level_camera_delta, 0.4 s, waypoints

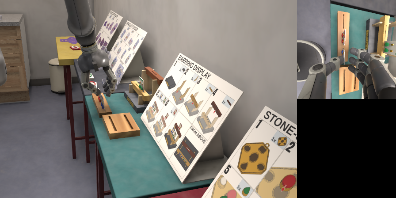R -170 429 1114, 18 95 25, 93 -25 27, 13, tips 0 -19 176, 30 18 178, 0 17 178, -30 18 178. Base. Camera 1338, 1 38 92, 100 -4 0

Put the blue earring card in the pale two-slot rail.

R501529500501500500501t500500500i500500500m500500500r500500500 B500500500
